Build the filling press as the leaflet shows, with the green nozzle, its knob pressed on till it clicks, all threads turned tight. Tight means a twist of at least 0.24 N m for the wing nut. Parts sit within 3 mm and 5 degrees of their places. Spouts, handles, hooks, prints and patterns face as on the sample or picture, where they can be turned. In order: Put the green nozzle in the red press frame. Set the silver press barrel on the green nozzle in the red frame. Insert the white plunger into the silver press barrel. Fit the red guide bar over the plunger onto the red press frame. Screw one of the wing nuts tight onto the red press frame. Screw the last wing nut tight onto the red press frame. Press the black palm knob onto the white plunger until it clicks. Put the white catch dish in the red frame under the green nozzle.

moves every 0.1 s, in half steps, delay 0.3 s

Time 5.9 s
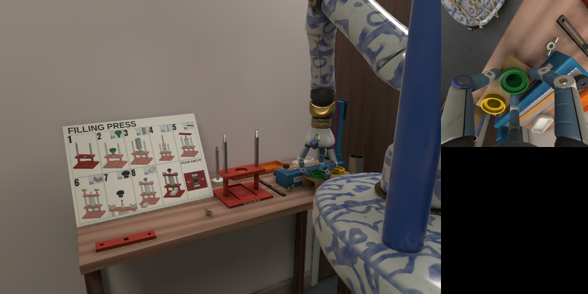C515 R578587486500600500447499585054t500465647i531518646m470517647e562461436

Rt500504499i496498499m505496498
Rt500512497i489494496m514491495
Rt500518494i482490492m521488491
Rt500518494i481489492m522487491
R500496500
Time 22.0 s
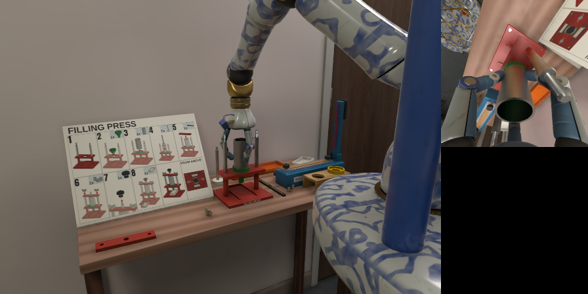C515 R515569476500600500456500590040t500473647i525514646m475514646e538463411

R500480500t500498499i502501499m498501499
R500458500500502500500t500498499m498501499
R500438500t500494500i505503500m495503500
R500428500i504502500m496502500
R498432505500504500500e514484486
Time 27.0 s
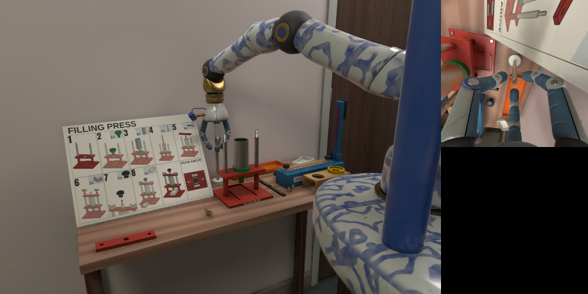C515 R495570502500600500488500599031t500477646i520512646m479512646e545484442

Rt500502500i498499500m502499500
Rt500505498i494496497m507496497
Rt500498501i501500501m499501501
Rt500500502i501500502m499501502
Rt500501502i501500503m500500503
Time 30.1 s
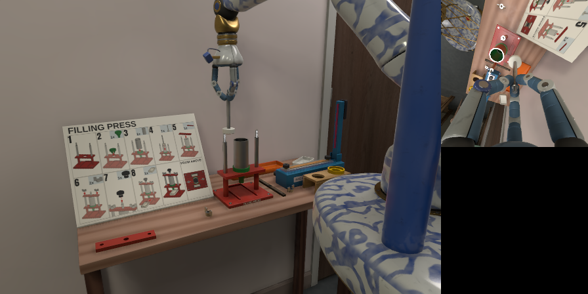C515 R508523485500600500462500592005t500490646i510505646m491506647e559455426

R508522488499496498500
R501518497t500513493i483491490m517489489
Rt500511494i486493492m514490491
hold
hold
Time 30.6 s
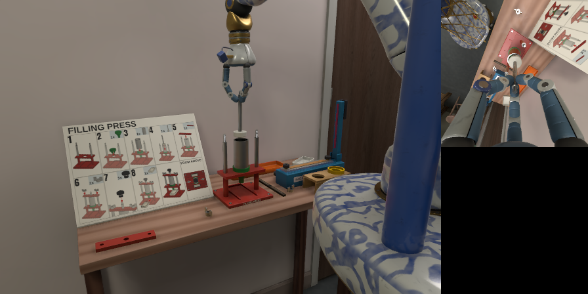C515 R514525476500600500455500590005t500490646i510505646m490506647e567446416

R501508502
R502516499501500497500
R502520499
R500524500
R500534500
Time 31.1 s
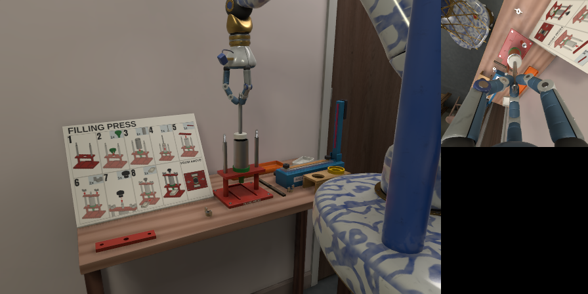C515 R515526476500600500456500590005t500490646i510506646m490505647e567446416

R500544500i485492491m516490490
R500558500t500513493i483491489m518489489
R500566500t500515492i481490488m519488487
R501564497t500515491i481489487m520488486
R501556497
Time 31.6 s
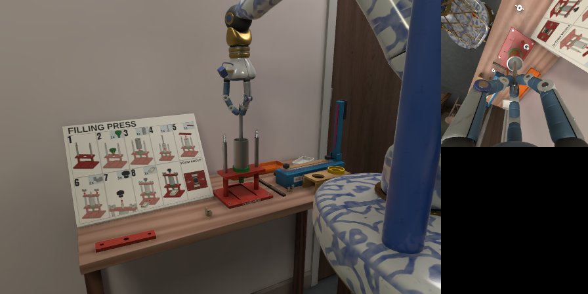C515 R515536476501600500456500590005t500490646i510505646m490505647e565448418

R500542500
R500528500
R500514500
R500506500
hold
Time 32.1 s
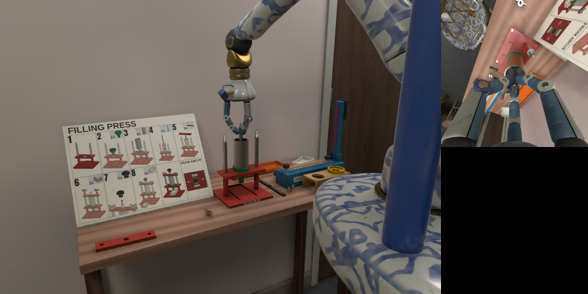C515 R515549476501600500456500590005t500490646i509505646m490505646e563450421

hold
Rt500514492i482491488m517489488
Rt500503499i491496495m510494495
Rt500481506i516510506m484509506
Rt500448507i545527506m455526506
Rt500434500i549529504m451529503
Rt500449495i544525496m456526496
Rt500474493i528515493m473516492
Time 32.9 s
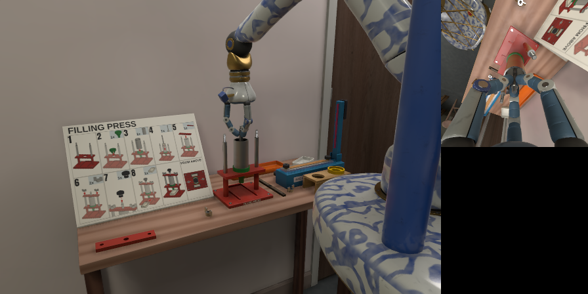C515 R515550476501600500456500590009t500487648i511506647m489506647e563451421

R500500500
Rt500496498
Rm497502499
hold
hold
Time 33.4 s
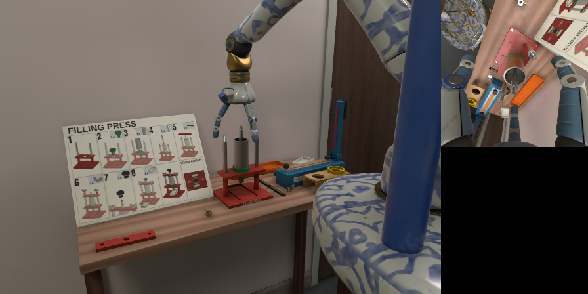C515 R515550476501600500456500590142t500419647i569539648m432539648e563451422

R500476500t500506500i498499499m503498500
R498456501t500512501i493496500m508495500
R487460499500502500500t500513500i490495500m510494500
R471476497500506500500t500510500i490495500m510494500
R446502496500510500500t500506500i490495500m510495500
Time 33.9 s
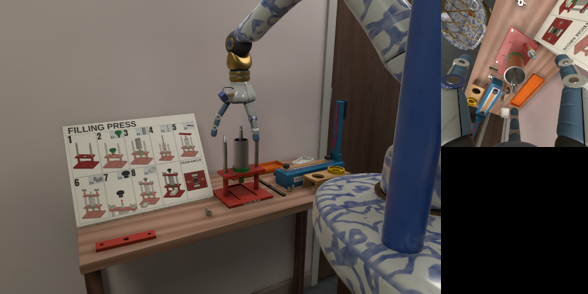C515 R515548476501600500456500590142t500419646i570540647m430541647e563450421

R427526495500512500500t500505500i491495500m510495500
R410540491500514500500t500504500i490494500m510494500
R403542485501516502500t500505500i490494500m510494500
R403544479501518502500t500507500i490494500m510494500
R406546476501518502500t500508500i490494500m510494500
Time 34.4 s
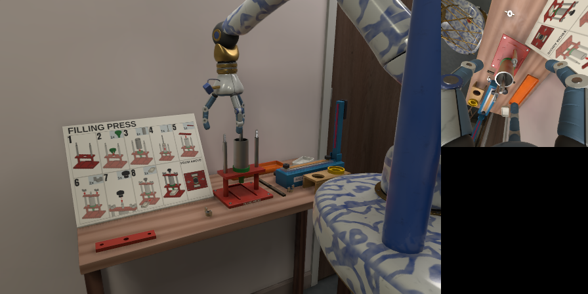C515 R504545475501600500462501592112t500435647i555532647m445532647e557454422

R409548468503516501500t500509500i490494498m510494497
R414550457503516501500t500508500i490494494m510494493
R424550445502518504500t500508500i490494490m510494489
R434550432502518504500t500508500i490494488m509495489
R446548420501518502500t500511494i496498494m503498494
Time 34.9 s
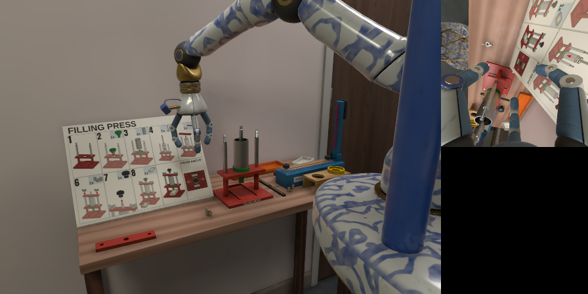C515 R477557469502600500477501597082t500445647i541523647m460523646e539469424

R456548414501516502500t500512490i497498495m502499496
R468546410499516503500t500512488
R472544405499518503500t500508495i497498498m503498498
R476542404501518502500t500505502i493496497m507496497
R481540406500516500500t500498501i500501500m500500501
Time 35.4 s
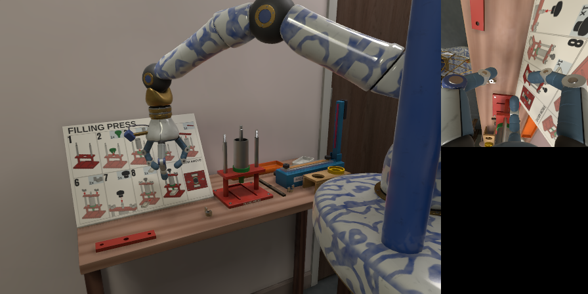C515 R460571449501600500494500600054t500461642i528516634m472516634e527479416

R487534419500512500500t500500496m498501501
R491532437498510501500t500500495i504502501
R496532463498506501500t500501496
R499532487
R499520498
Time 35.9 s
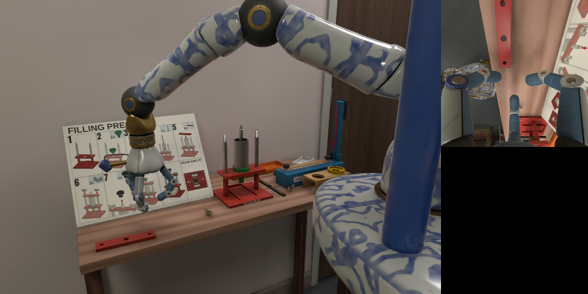C515 R454583423500600500510500600045t500467636i525515632m474515633e521481403

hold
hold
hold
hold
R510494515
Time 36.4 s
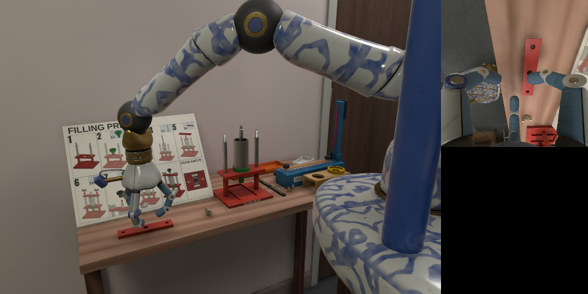C515 R453589418500600500512500599047t500468632i527516632m473516633e519483401

R522490532
R531486544
R533484549
R528490543
R521500530
R510514515
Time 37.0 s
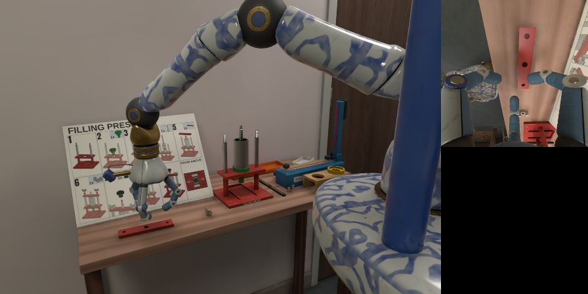C515 R458587426500600500512500599047t500468632i527516632m473516633e523479405

R504522505
R501516502
R500504500
hold
hold
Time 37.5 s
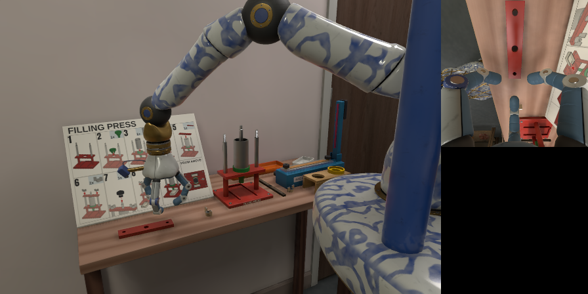C515 R462590432500600499512500599047t500468632i527516632m473516633e523480408

R500518500
R500536500
R500546500
R500546500
R502538499
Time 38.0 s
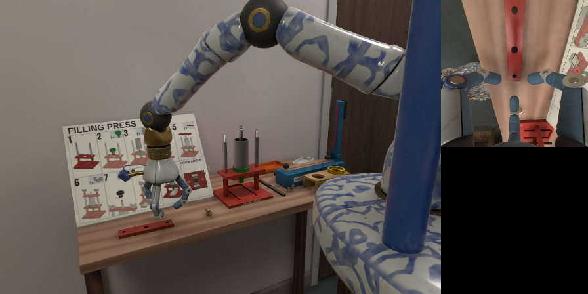C515 R462594432500600500512500599047t500468632i527516632m473516633e522482408

R500524500501500502500
R500510500
hold
hold
Rt500504500i496498500m504498500
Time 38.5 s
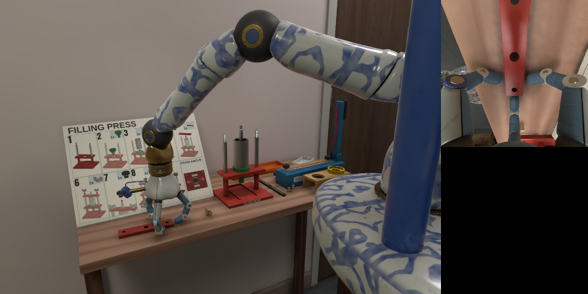C515 R462602432500600500512500599047t500468632i528516632m473516632e520487409

hold
Ri496498500m504498500
Rt500504500i496498500m504498500
Rt500505500i496498500m504498500
Rm504498500
Rt500501500i499499500m501499500
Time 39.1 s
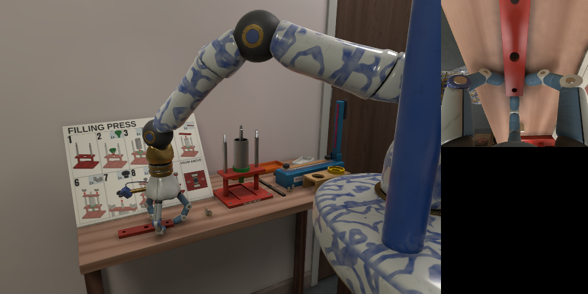C515 R462602432500600500512500599039t500472632i524514632m477514632e520487409

R500502500t500502498i495497497m505497497
Rt500507496i488493493m511493493
Rt500511494i484491490m515491490
R500488500
R500468500t500512494i487490492m511494494
R504446500t500513493i489489493m509496496
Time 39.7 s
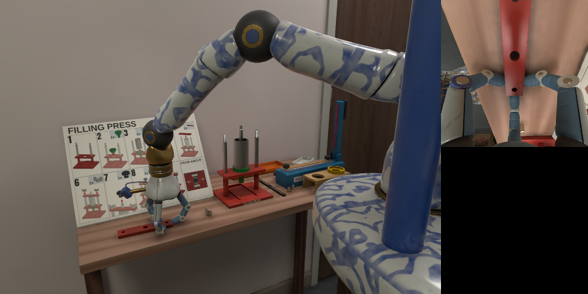C515 R462602432500600500512500599032t500475632i521513632m481511631e520487409

R512428502m507497497
R525416507500498500500t500513492i489488492m506498498
R543412515
R562418520t500513491i489486491m505498498
R577430525499498498500
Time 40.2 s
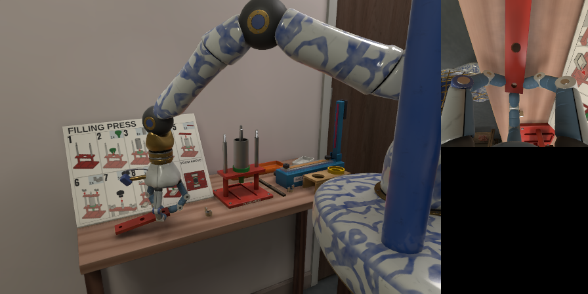C515 R463592432499600500512500599024t500476633i517513631m487507628e523480408

R583440529
R584444533i490485491m504498498
R584444537
R582444542500498500500
R578444548i490485491m503498500
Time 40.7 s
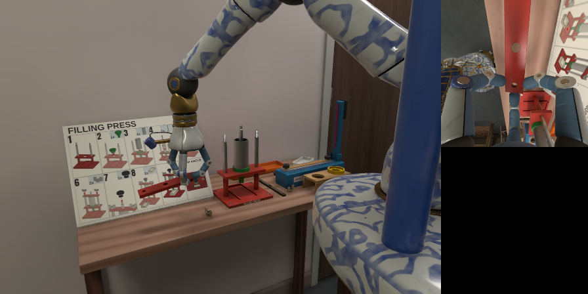C515 R483570439499600500510500599024t500476633i517513631m487507629e543457408

R574442554497498499500
R570442560
R567444564i491484491m502500500
R562444568
R557444572500498500500
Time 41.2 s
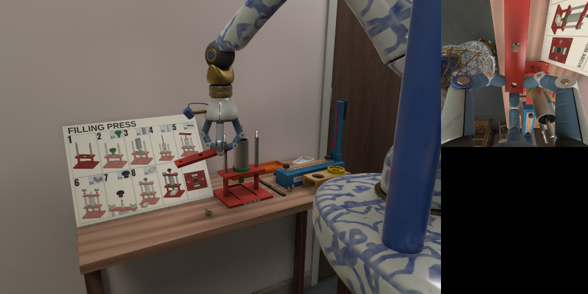C515 R502556450499600500509500600024t500476633i518512631m488507629e557448409

R554448573
R550454575t500513490i491483491m500500501
R542470567499498498500
R532494552
R520514533
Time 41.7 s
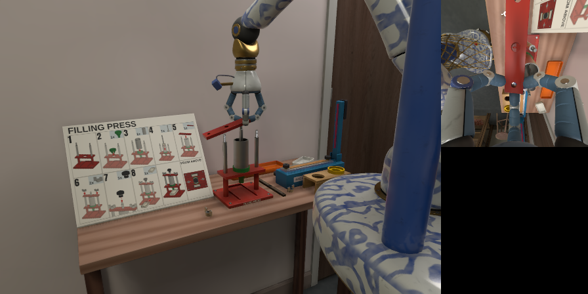C515 R521539471499600500508500600023t500476633i518512631m488507629e567445413

R510528513
R503528503
hold
hold
Rt500514489i490485491m499500500
